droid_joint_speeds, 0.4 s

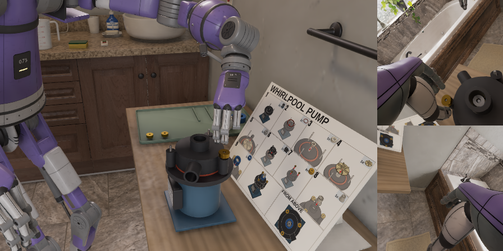R joints 16 27 25 130 36 -94 1, 392 -345 221, 0 0 -100, 100 0 0, 96, tips 15 -12 123, 21 106 124, 4 106 125, -13 107 122. L joints 99 26 -83 63 106 -59 -47, 600 53 243, 1 0 -100, -25 97 0, 36, tips 15 -21 124, 23 -72 126, 6 -73 125, -10 -40 65. Torso joints 469. Base. Camera 828 -571 596, -40 80 -45, 89 45 1

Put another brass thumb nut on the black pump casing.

[0.00, 0.00, 0.00, -0.01, 0.00, 0.00, 0.00, 0.00, 0.000, 0.000, 0.000, 0.000, 0.000, 0.000, 0.000, 0.000, 0.000, 0.000, 0.000, 0.000, -0.03, 0.87, -0.17, 1.27, -0.58, 0.41, 1.18, 0.61, 0.000, 0.000, 0.000, 0.000, 0.000, 0.000, 0.000, 0.000, 0.000, 0.000, 0.001, 0.003, 0.000, 0.000, 0.000, 0.000]
